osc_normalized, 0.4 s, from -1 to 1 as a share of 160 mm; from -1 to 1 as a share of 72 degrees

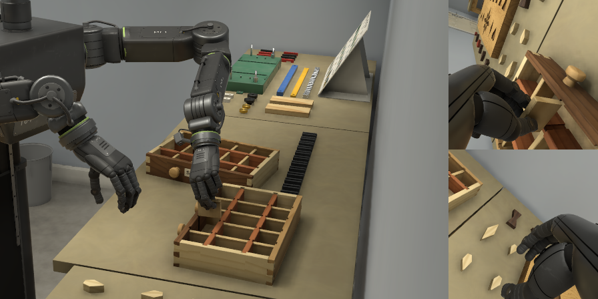R 523 -255 217, 0 1 -100, 96 27 0, 39, tips 13 14 104, 18 65 106, 3 65 105, -10 65 103, -23 67 91. L 542 42 94, 38 9 -92, -20 98 1, 3, tips 13 -32 105, 20 -48 105, 5 -48 105, -8 -34 48, -18 -34 44. Base. Camera 1162 -1037 720, -45 81 -38, 87 50 4

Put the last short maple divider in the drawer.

[0.000, 0.000, 0.000, 0.000, 0.000, 0.000, 0.04, 0.000, 0.000, 0.000, 0.000, 0.000, 0.000, 0.000, 0.000, 0.000, 0.000, 0.000, 0.000, 0.000, 0.000, 0.000, -0.008, 0.000, -0.025, -0.003, 0.013, 0.000, 1.00, 0.000, 0.000, 0.000, 0.000, 0.000, 0.000, 0.000, 0.000, 0.000, 0.000, 0.000, 0.000, 0.000, 0.000, 0.000, 0.000, 0.000, 0.000]
